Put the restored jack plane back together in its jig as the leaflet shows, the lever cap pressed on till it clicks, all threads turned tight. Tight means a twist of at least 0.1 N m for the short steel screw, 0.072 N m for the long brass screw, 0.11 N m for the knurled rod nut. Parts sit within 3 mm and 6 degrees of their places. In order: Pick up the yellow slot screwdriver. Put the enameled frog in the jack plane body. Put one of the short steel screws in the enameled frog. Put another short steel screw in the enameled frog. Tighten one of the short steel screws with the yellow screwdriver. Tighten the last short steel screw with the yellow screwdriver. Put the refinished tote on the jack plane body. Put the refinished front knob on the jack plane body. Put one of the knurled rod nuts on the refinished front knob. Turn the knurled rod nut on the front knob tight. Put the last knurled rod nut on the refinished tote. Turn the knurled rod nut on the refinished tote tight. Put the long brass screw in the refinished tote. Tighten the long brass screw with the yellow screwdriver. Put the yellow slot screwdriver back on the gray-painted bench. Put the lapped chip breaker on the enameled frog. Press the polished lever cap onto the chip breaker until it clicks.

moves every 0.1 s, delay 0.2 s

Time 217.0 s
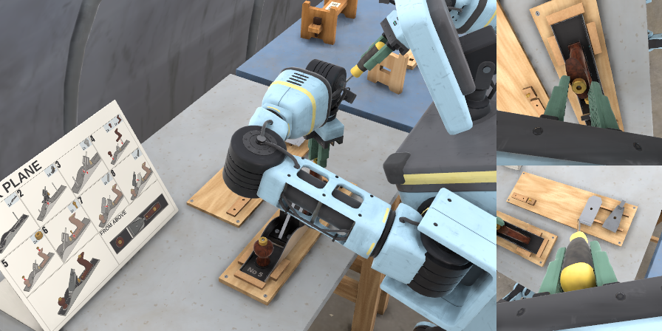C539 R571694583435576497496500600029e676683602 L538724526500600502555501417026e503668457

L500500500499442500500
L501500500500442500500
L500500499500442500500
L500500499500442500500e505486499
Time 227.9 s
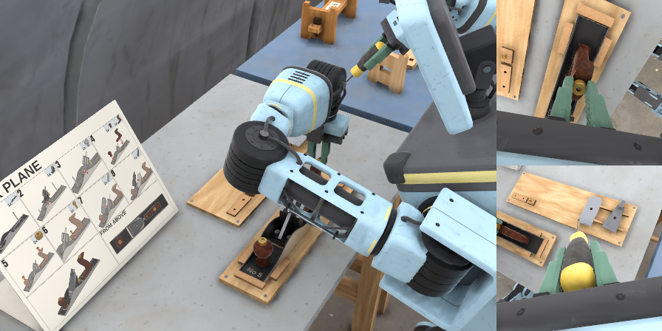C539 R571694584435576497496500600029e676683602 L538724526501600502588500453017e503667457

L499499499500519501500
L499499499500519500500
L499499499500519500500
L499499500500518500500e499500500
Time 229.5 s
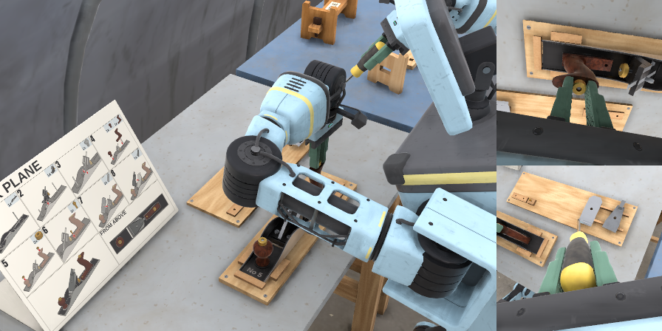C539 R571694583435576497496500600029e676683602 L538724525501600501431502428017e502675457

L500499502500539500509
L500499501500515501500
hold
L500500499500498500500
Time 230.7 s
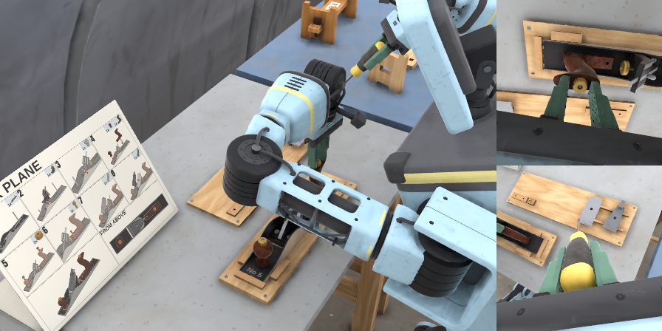C539 R571694583435576497496500600029e676682602 L538724526501600502446502416026e502674457

L500500500500442500500
L500499500500442500500
L500500500500442499500e502489498
L500500500500441499500
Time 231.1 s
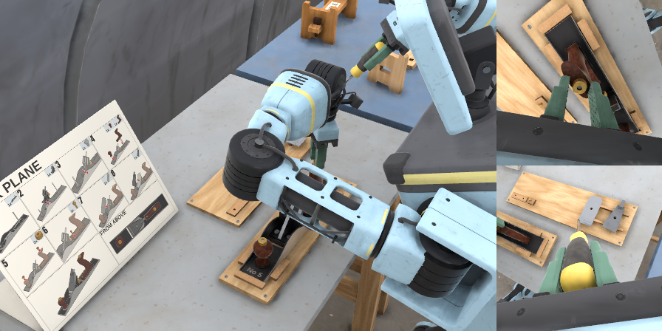C539 R571694583435576497496500600029e676683602 L538724526500600501532501405026e502670457

L500500500500441500500
L500500500499442500500
L500500500499441500500
L500500500500442500500e503487497
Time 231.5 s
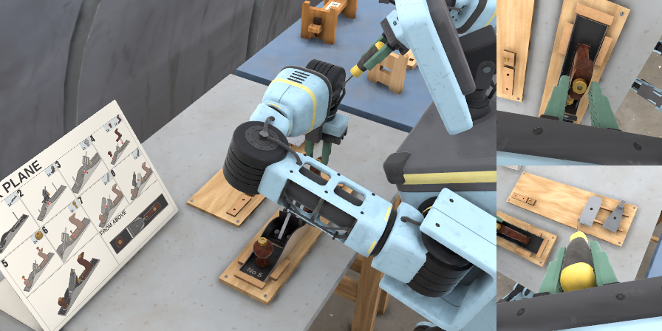C539 R571694583435576497496500600029e676683602 L538724526501600502594500465026e503666457

L500500499500455500500
L500499499500471500500
L500500500500479500500
L500500500500481500500
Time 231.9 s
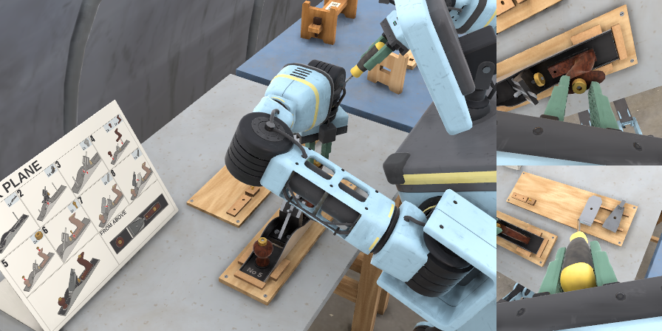C539 R571694583435576497496500600029e676683602 L538724526500600501590499544026e505661456

L500500500500481500500
L500500500500480500500
L500500500500468500500
L500500500500452499500e506487500
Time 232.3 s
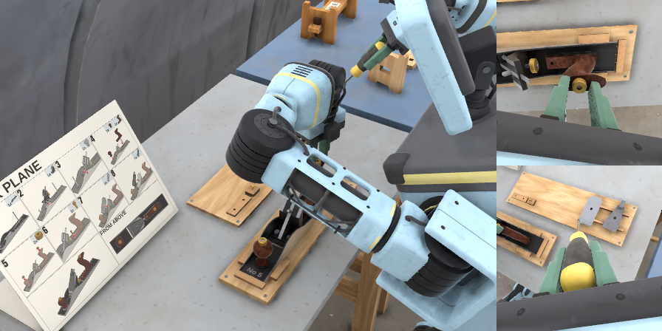C539 R571694583435576497496500600029e676683602 L538724526500600502572499570026e505660456

L500500500499444499500
L500500500499442500500
L500500500499442500500
L500500499500444500500
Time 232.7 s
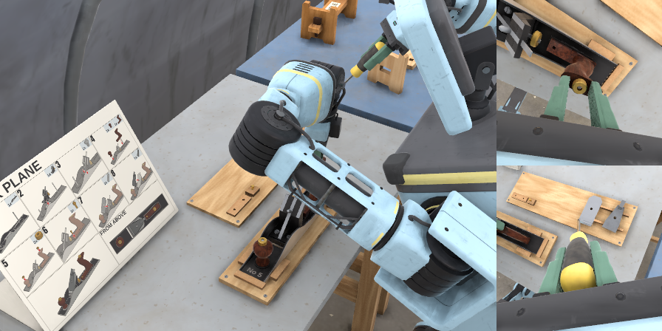C539 R571694583435576497496500600029e676683602 L538724526501600502514498599026e507655456

L500500500500461500500
L500500500500484500500
hold
hold
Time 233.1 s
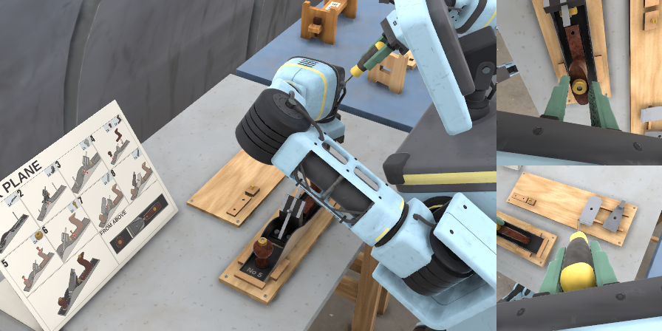C539 R571694583435576497496500600029e676683602 L538724526501600502442499581026e510650456

L500500500500501500484
hold
hold
hold
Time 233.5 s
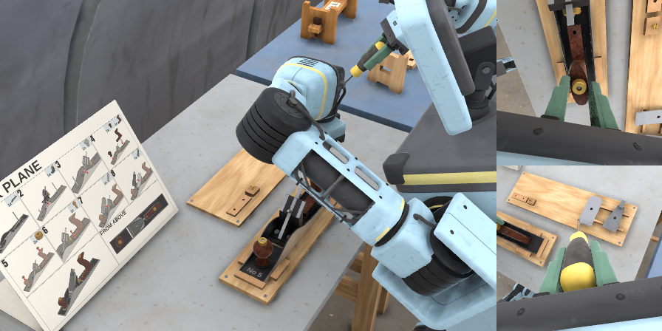C539 R571694583435576497496500600029e676683602 L538724526501600502440499580018e511649456

L500500500500501500500
L500500500500520500500
L500500500500544500500
L500500500500556500500e493512500
L500500500500557500500
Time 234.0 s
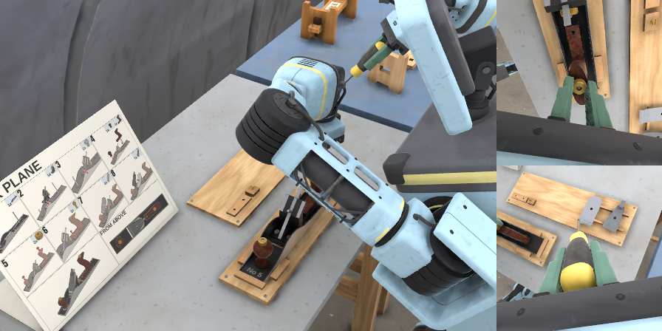C539 R571694583435576497496500600029e676683602 L538724526501600502450499587016e510651456

L500500500501558500500
L500500500501559500500
L500500500501559500500
L500499500501559500500
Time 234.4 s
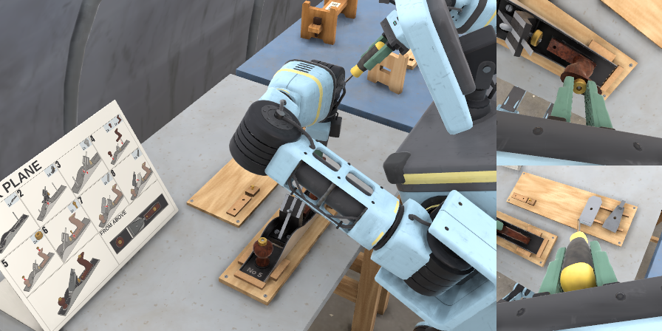C539 R571694584435576497496500600029e676683602 L538724526501600501533498594016e507657456

L500499500501558500500e496509499
L500499500500558500500
L500499500500545500500
L500499500500530500500
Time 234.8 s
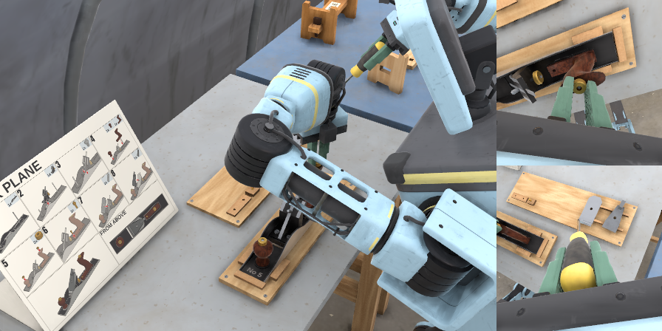C539 R571694584435576497496500600029e676683602 L538724526501600502594499533016e504662456

L500499500501521500500
L500499500501519500500
L500499500500519500500
L500499500500519500500
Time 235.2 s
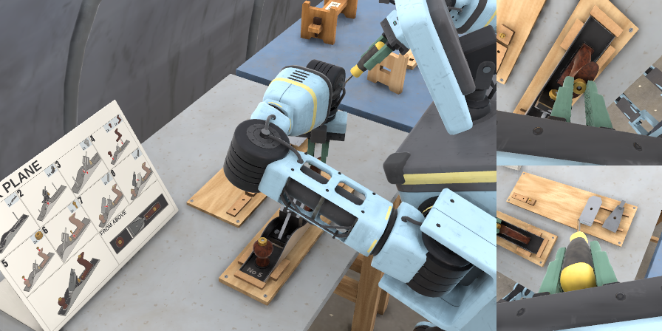C539 R571694583435576497496500600029e676683602 L538724526501600502598499481016e503666457

L500499500500519500500
L500499500500519500500
L500499500500519500500
L500499500500519500500e500500500
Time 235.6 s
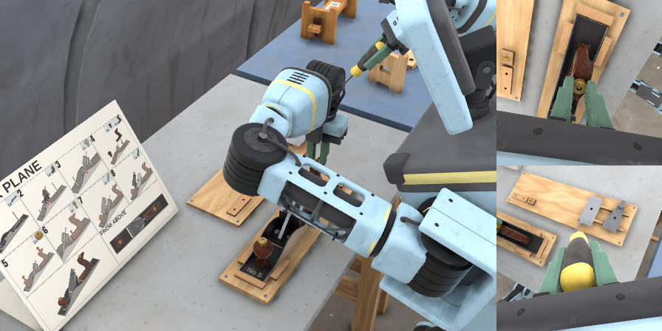C539 R571694583435576497496500600029e676683602 L538724526501600501588500453016e503668457

L500499500501519500500
L500499500501520500500
L500499500500533501500
L500499500500548501500
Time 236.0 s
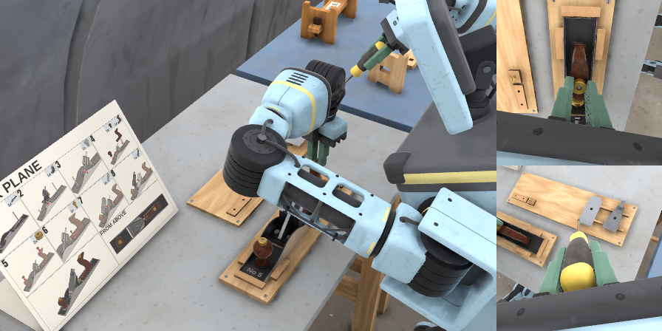C539 R571694583435576497496500600029e676682602 L538724526501600502571500429016e503668457

L500499500501556500500e498506499
L500499500501558500500
L500499501500558501500
L500499501500558501500
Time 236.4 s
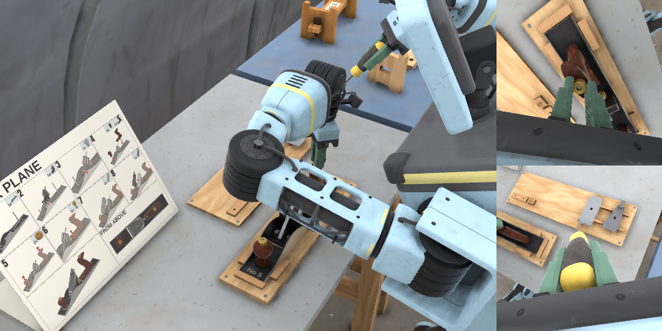C539 R571694583435576497496500600029e676682602 L538724526501600502512501401016e502671457

L500499501501558500500
L500499501501559500500e499505500
L500499501501559500500
L500499501501557500510
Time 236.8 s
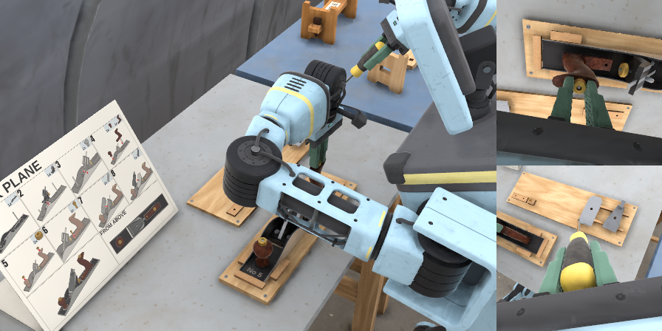C539 R571694583435576497496500600029e676682602 L538724526501600501431501427016e502675458

L500499501501538500500
L500499501500515500500
hold
L500500500500499500500
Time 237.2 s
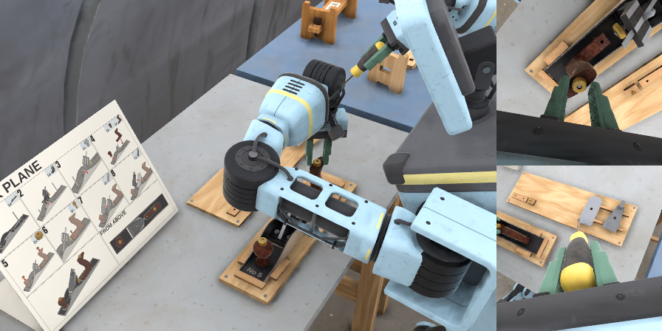C539 R571694583435576497496500600029e676683602 L538724526501600502400501496026e501678458

L500500500500481500500
L500500500500458500500e501494500
L500500499500447500500
L500500499500444500500
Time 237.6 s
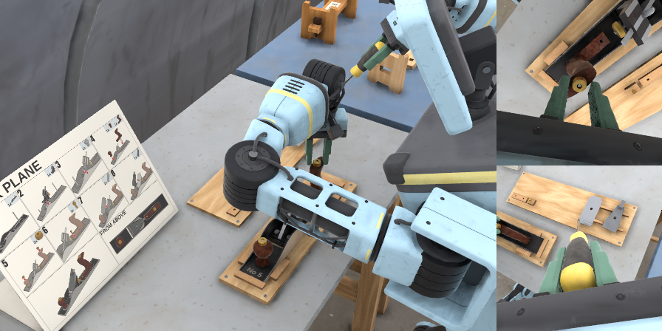C539 R571694583435576497496500600029e676683602 L538724526501600502401501487026e502677458

L500500500499444499500e501492499
L500500500499445499500
L500500500500444500500
L501501500500444500500
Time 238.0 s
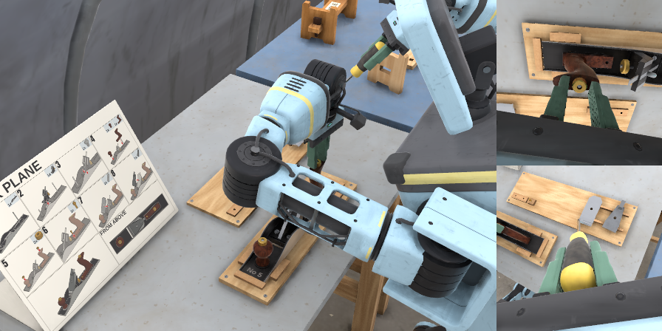C539 R571694583435576497496500600029e676682602 L538724526501600501443502418026e502674457

L500500500500444499500e501490498
L500500500500445499500
L500500500500444500500
L500500499499444500500
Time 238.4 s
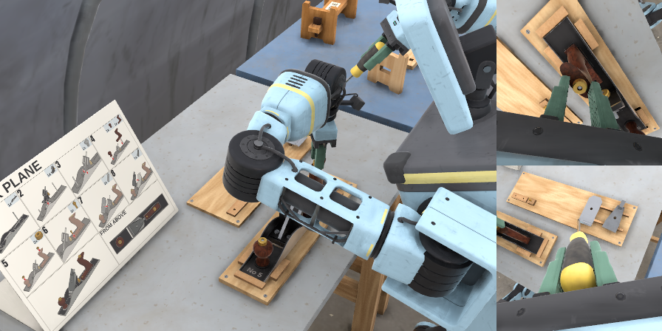C539 R571694583435576497496500600029e676682602 L538724526501600502524501403026e502671457

L500500499499444500500
L500500500500445500500
L500499500500457500500e502490498
L500500500500471500500
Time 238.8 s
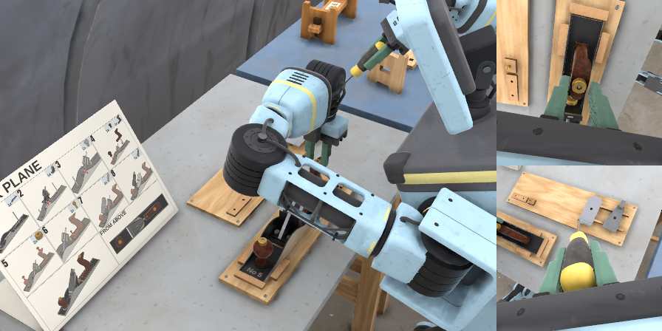C539 R571694583435576497496500600029e676682602 L538724526501600501589500454026e503667457

L500500500500480500500
L500500500500482500500
L500500500500482500500
L500500500500481500500
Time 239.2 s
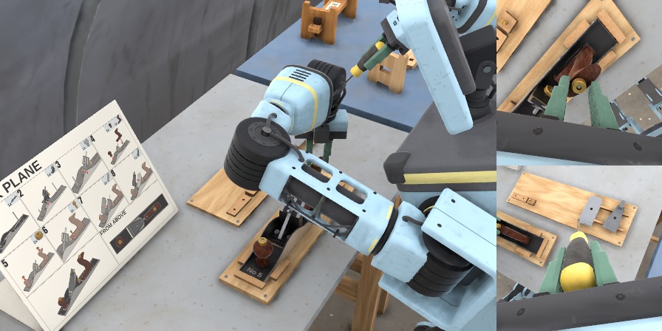C539 R571694583435576497496500600029e676682602 L538724526500600501600500503026e504664457

L500500500500469500500
L500500500500454499500e504488499
L500500500500446499500
L500500500499444500500
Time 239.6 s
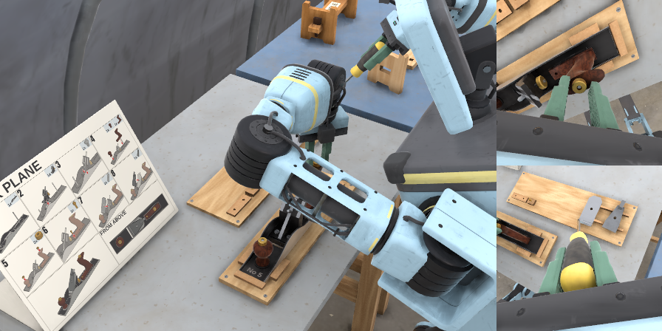C539 R571694583435576497496500600029e676682602 L538724526500600502593499538026e504663456

L500500499499444500500
L500499500500445500500
L500500500500445500500
L500500499499445500500
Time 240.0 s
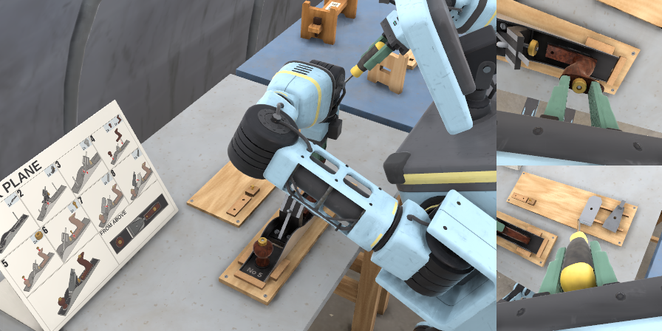C539 R571694583435576497496500600029e676683602 L538724526501600501533498594026e507657456

L500500500499463500500e506489500
L500500500500486500500
hold
L499500500500500500500
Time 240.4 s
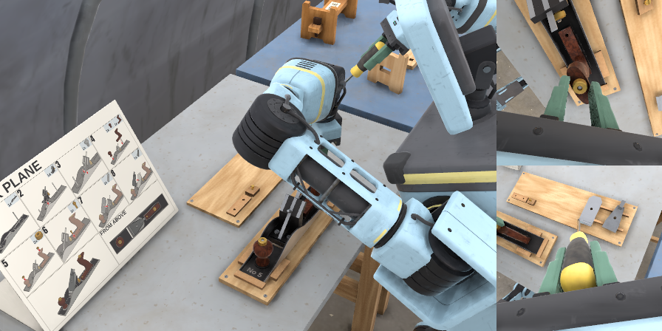C539 R571694583435576497496500600029e676683602 L538724526501600501462499592026e509652456

L499500500500500500483
hold
hold
hold
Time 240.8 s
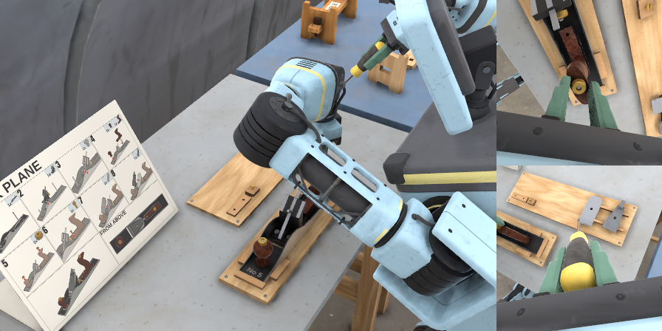C539 R571694583435576497496500600029e676683602 L538724526500600502460499592017e509652456

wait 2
L500500500500501500500
L501500500500518500500
L501500500500540500500
L501500500500550500500
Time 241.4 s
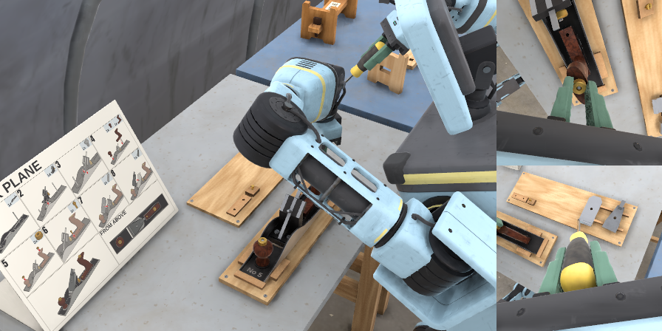C539 R571694583435576497496500600029e676683602 L538724526500600502464499593017e509652456

L501500500500552500500
L501500500501553500500e495511500
L501500500501553499500
L501500499500553500500
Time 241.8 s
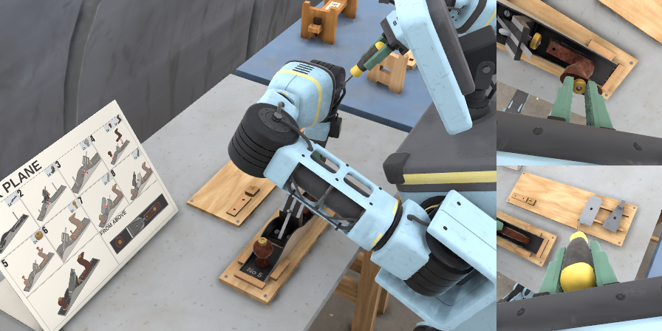C539 R571694584435576497496500600029e676683602 L538724526500600501537499593017e507657456

L501500499500553500500
L500499499500553500500
L500499500501553500500e497508500
L500499500501553500500
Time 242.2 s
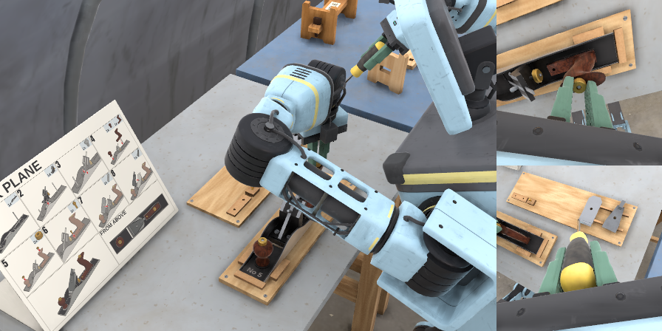C539 R571694584435576497496500600029e676683602 L538724526501600501593499538016e505662456

L500499500500552500500
L500499500500553500500
L500499501501553500500
L500499501501553500500e498507501
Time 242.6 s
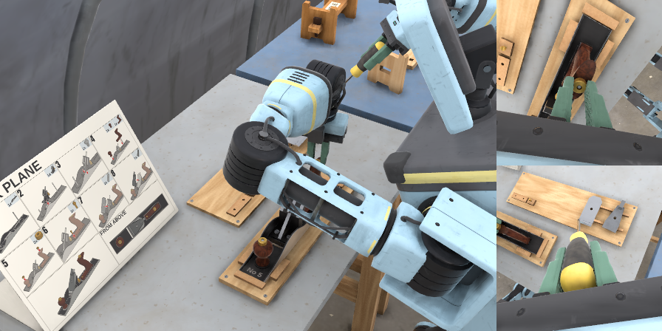C539 R571694583435576497496500600029e676682602 L538724526501600501591500459016e503667457

L500499501501553500500
L500499501500553500500
L500499501501552501500
L500499501501546501500e499502499
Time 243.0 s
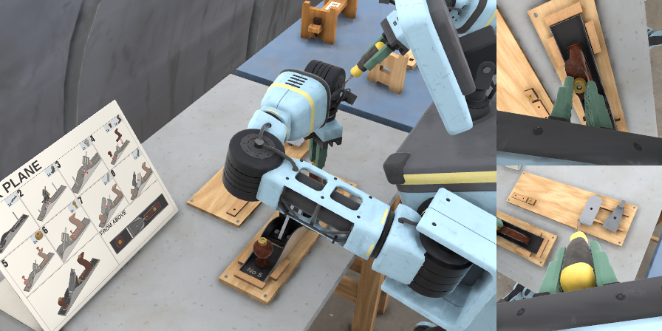C539 R571694583435576497496500600029e676683602 L538724526501600501533501406016e502671457

L500499501500538500500
L500499501500534500500
L500499501501533500500
L500499501501522500500
